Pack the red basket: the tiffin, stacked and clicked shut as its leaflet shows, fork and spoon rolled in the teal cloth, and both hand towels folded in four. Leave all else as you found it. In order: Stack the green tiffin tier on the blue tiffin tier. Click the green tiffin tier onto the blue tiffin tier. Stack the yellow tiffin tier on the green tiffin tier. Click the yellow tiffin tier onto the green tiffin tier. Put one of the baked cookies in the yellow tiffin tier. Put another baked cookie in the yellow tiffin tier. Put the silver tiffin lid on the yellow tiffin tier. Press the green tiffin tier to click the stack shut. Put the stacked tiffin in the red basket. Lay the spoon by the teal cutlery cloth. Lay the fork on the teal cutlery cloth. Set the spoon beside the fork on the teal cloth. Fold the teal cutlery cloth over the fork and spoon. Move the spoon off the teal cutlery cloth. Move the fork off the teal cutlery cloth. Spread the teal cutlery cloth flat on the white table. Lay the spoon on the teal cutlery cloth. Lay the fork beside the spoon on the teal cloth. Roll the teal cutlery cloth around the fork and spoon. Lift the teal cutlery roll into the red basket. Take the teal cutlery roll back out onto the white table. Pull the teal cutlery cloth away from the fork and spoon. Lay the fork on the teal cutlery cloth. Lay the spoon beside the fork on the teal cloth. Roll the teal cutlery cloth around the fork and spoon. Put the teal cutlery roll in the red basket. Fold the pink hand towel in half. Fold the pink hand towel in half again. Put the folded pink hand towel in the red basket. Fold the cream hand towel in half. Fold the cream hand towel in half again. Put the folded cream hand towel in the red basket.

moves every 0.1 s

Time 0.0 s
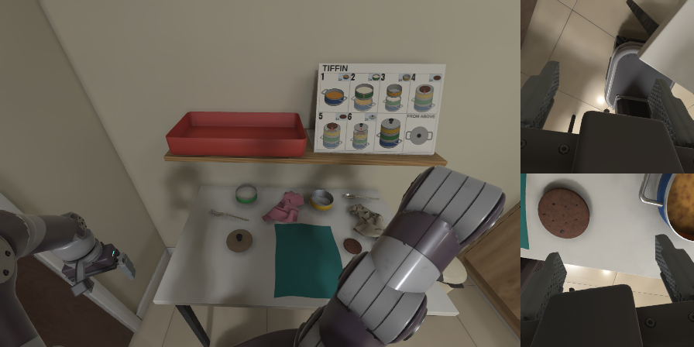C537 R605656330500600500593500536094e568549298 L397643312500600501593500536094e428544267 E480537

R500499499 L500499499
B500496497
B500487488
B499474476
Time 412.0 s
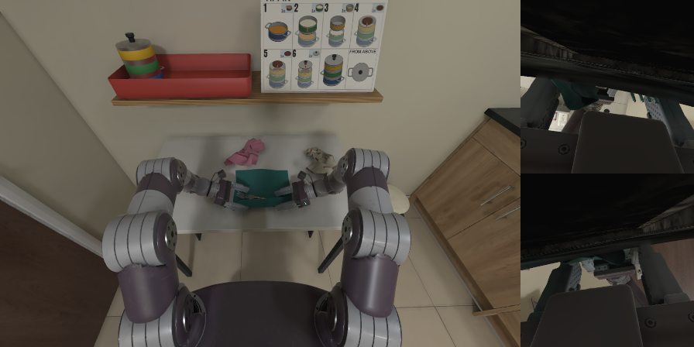C548 R517667363411546499502500400060e563582329 L488666365589545502498499600085e443586324 E500548

R500499499500500500494 L500499498500500500494
R500498499 L500499497
R500498498500500500494 L500499497500500500494
L500499497
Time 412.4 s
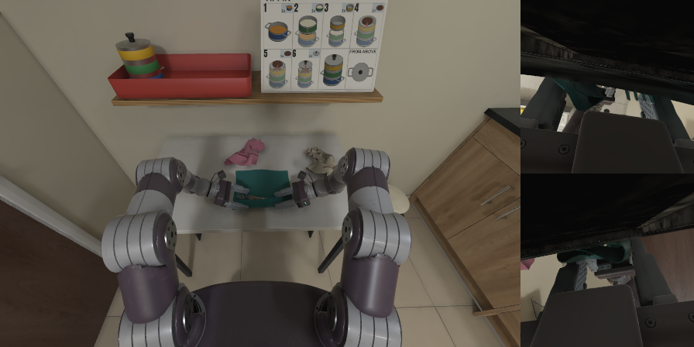C548 R517667363411546498502500400048e563582329 L488666365589545502498499600073e443586323 E500548

R500499498500500500494 L500499497500500500494
L500499497
R500499499500500500494 L500499497500500500494
R500499499 L500499497
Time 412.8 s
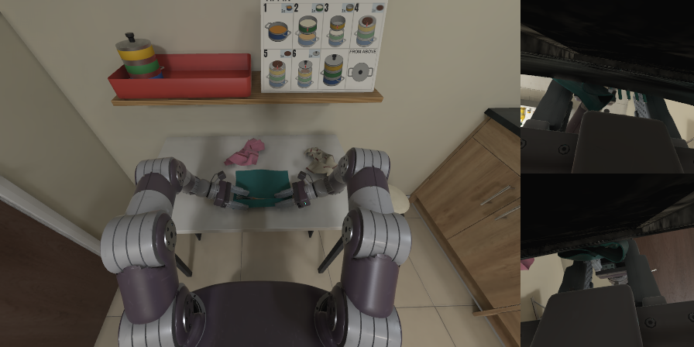C548 R517667363411546498502499400036e563582329 L488666364589545502498499600061e443585323 E500548

R500499498500500500494 L500498497500500500494
L500499497
R500499498501500500494 L500499497500500500494
L500499497
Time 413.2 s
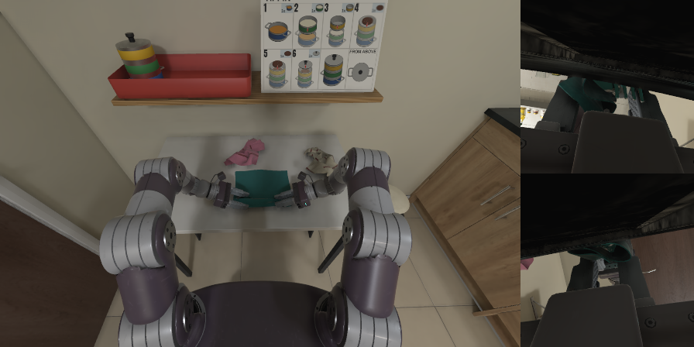C548 R517667362411546499502500400024e563582329 L488666363589545502498500600049e443585323 E500548

R500499499500500500494 L500499497500500500494
R500499499 L500499497
R499500499500500500494 L500499497500500500494
hold
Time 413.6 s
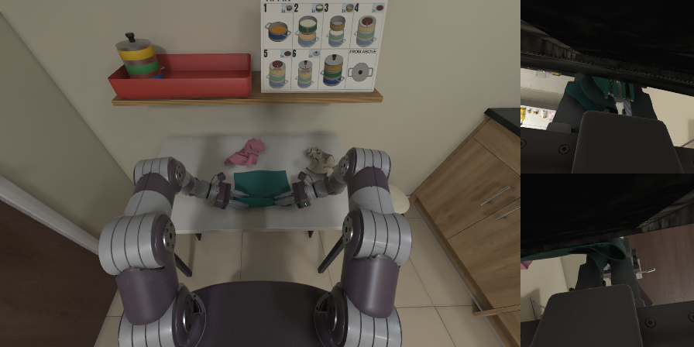C548 R517667362411546499502500400012e563581329 L488666362589545502498500600038e443584322 E500548

R500500499 L500499499500500500494
R500500499500501500496
L500499500500500500494
R500501499500500500497
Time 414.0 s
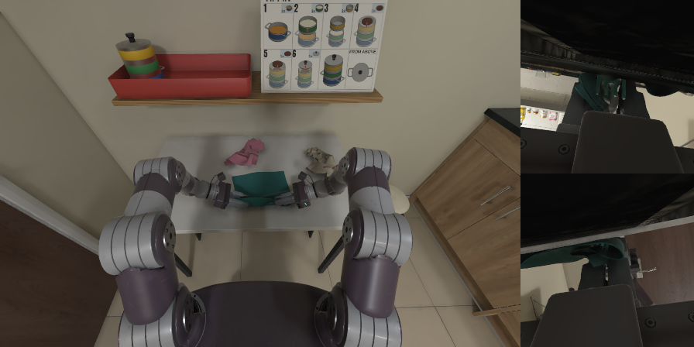C548 R517666362411545499501500400005e563581329 L488666362589545502498500600027e443584323 E500548

L500500500500500500494
hold
L500500499
R500501500500500499497
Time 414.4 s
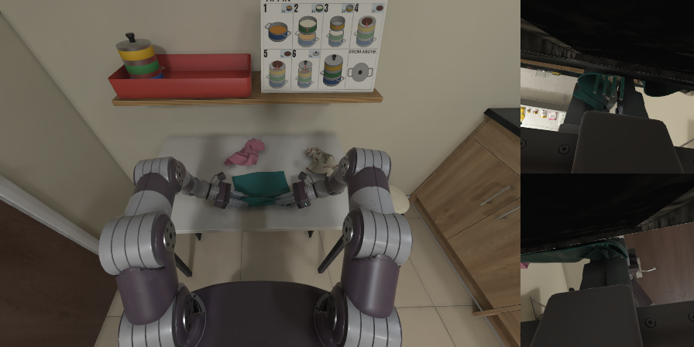C548 R517667362411545499501500400004e563582329 L488666362589545502498500600025e443584323 E500548

R500501500500500499504 L500500499500500500494
hold
hold
hold
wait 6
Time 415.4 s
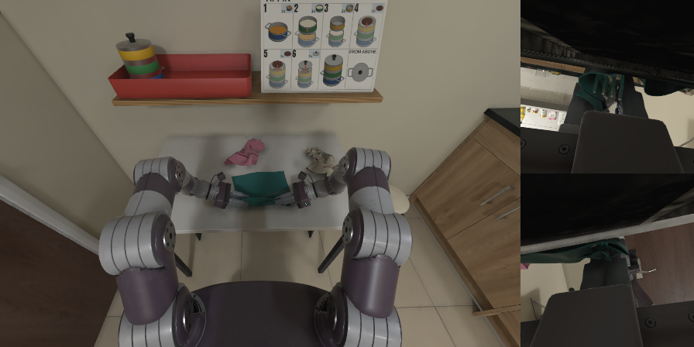C548 R517667362411546499501500400005e563581329 L488666362589545502498500600025e443584323 E500548

hold
hold
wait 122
R499494499500500504500 L500494499500501497500
R500487499500500508500 L500487499500501493500
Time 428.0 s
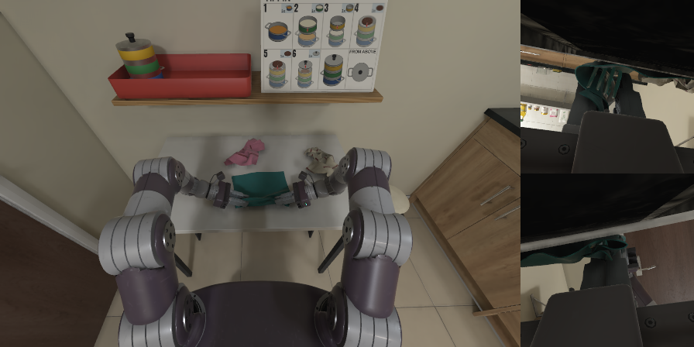C548 R517665362409542499501499400004e563581329 L488664362591542501499500600020e443584322 E500548

R501481499499501513500 L500482499499500488494
R501479499498501516500 L500479499498499485500
R501479498496501518500 L500480497496499483495
R501482497495501518504 L500482497494499482500
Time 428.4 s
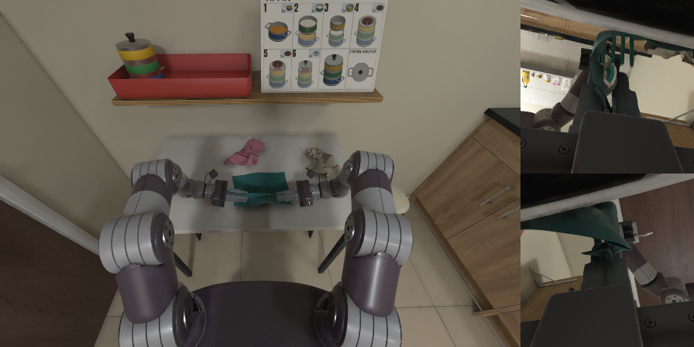C548 R517657362402522499500495400004e566584329 L488657362597522502497504600015e440587323 E500548

R500485497493501517500 L501484495492500483500
R500486497491501514500 L501485495491500485496
R500488496488501509500 L500487494487500490496
R500490496484501505504 L500490495484500495497
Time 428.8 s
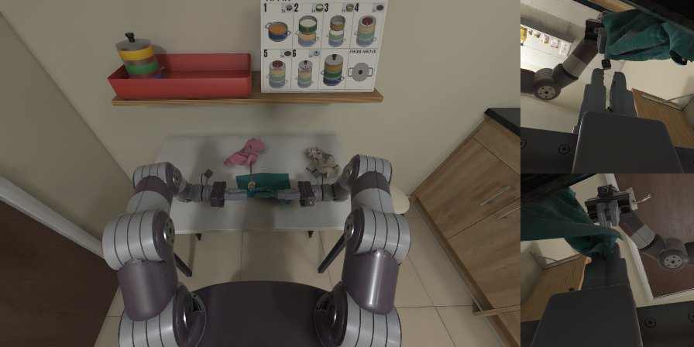C548 R517652360400505498501480402003e568589330 L488651360600505501498520598003e438591324 E500548

R500491496482501503500 L500491496482500498500
R500491496482501502500 L500491496482500498497
R500491495482500501500 L500491496482500498500
R500492495482500501500 L500492496482499499500
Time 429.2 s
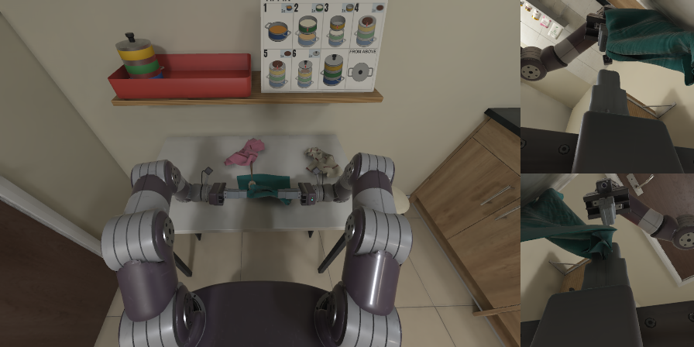C548 R517649359400502498500455411003e568587330 L489648359600502500499545589000e438589324 E500548

R500492496482500502500 L500492496481499499500
R500493496481500502500 L500493496482500498500
R500493496481500501500 L500494496482500499500
R500494496482500500500 L500494496482500500500
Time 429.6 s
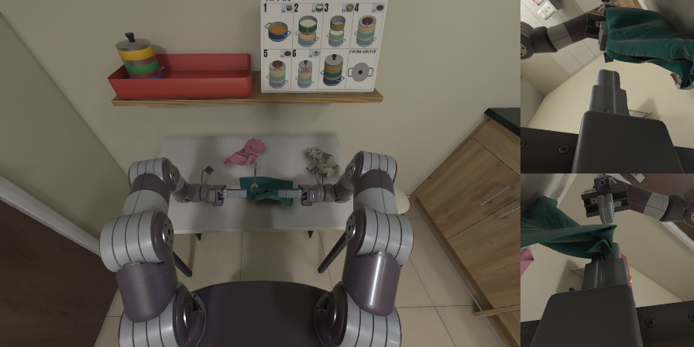C548 R517646358400500499501432427003e569585329 L489645358600501501499568574000e438587324 E500548

R500494495482500500500 L500494495482500500500
R500495495482500500500 L500494495482500500500
R500495496482500500500 L500495496482500500500
R500495496482500500500 L500495496482500500500
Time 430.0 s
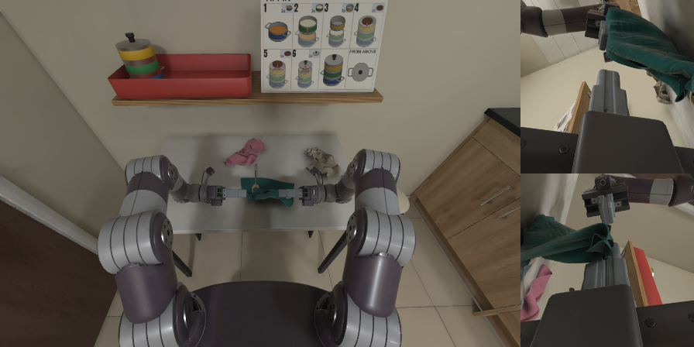C548 R517644356400500499500417444003e569583328 L489644356600501501499583556000e438584323 E500548

R500495495482500500500 L500495495482500500500
R500495495481499500500 L500495495481500500500
R500496496481499500500 L500496496481500500500
R499497496482500500500 L500497497482500500500
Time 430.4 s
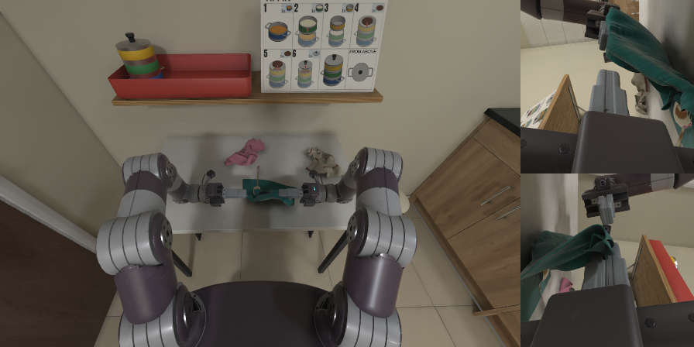C548 R517643355400500498500405469003e569581328 L489642355600501501499595531000e438582323 E500548

R499497496482500500500 L500498497482500500500
R500497496482500500500 L500497496482500500500
R500497497482500500500 L500497496482500500500
R500498497482500500500 L500498497482500500500
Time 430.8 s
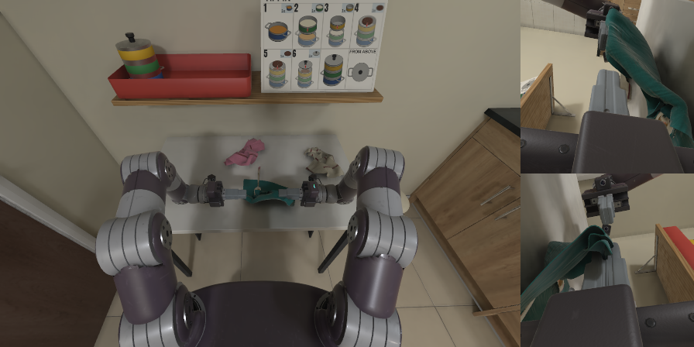C548 R517642354400500499500400495003e569580327 L489641354600501501499600505000e438581322 E500548

R500498497482500500500 L500498497482500500500
R500498497482500500500 L500498497482500500500
R500498497482500500500 L500498497482500500500
R500498497482500500500 L500498497482500500500
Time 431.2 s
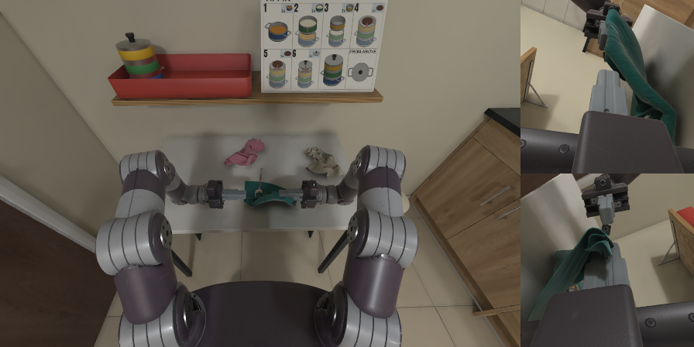C548 R517642353400500499500403525003e569579327 L489641353600501501500597475000e438580323 E500548

R500499498485500500500 L500499498485500500500
R500499498490499500500 L500499498490500500500
R500499499494499500500 L500499498495500500500
R500499499498500500500 L500499499
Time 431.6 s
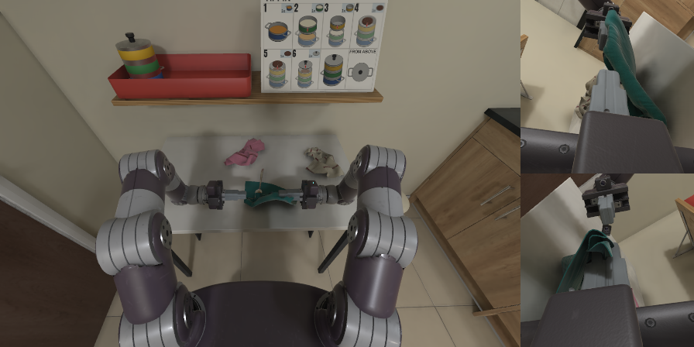C548 R517641353400500498499407538003e569579327 L489641352600501501500593463000e438579322 E500548

hold
hold
hold
hold
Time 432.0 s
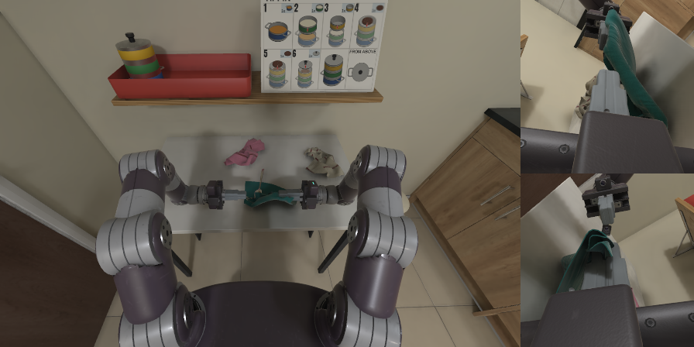C548 R517641352400500499500407537003e569579327 L489641352600501501500593463000e438579323 E500548

hold
hold
hold
hold
R500499499504500500500 L496499499501498501500
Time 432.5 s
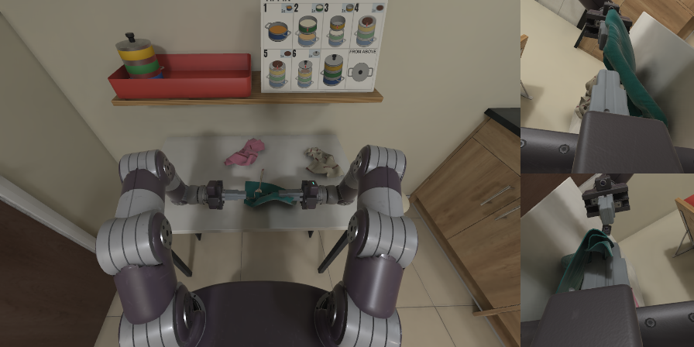C548 R517641352400500499500407537003e569579327 L489641352600501502500593463000e438579323 E500548

R500500498508500500500 L492498500502496503510
R500501498513500500500 L488497502503493504507
R500501498516500500500 L486496503504491505500
R500501497518500500500 L485496503504490506504
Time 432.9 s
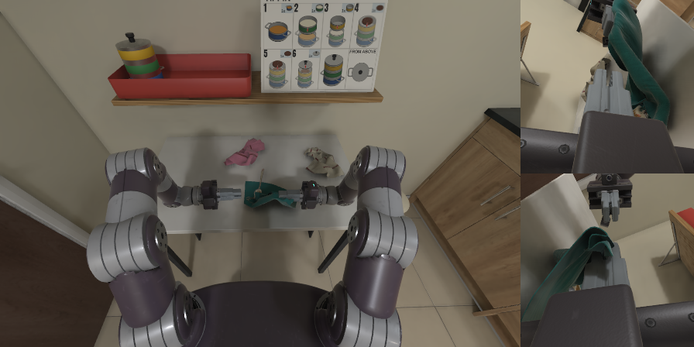C548 R517642352400500499500402518003e569579327 L483640353599507513498594467004e435575319 E500548

R500501497519500500500 L486496504504490507505
R501501497519500500500 L487497504504490507500
R501502498519500500500 L488498504505490507500
R500502498519500500500 L490498505505490506500
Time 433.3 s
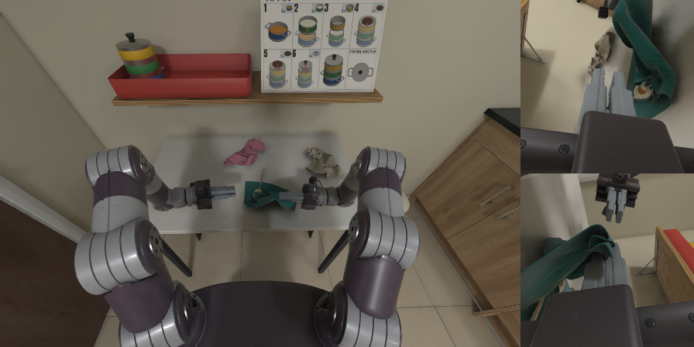C548 R518643351400500498500400490003e569580327 L478639355595515528493596473008e433569313 E500548

R500502497518500500500 L492499505504489506506
R500502497518500500500 L494500505502489507500
R500502497519500501500 L494500506500489508503
R500502497519500501500 L494500507499490508500
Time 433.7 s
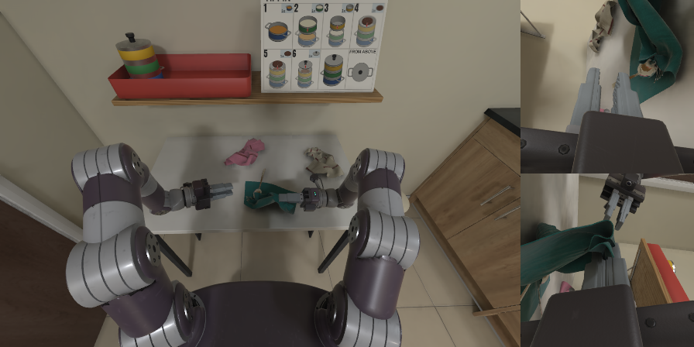C548 R517644351400500498501407464003e569581327 L475639358587523543488595473017e434564309 E500548

R500502497518501500500 L495500508499490508503
R500502498519501500500 L495501509500489509500
R500502497519500500500 L495500510500489509503
R500503497519500500500 L496500510499489508500
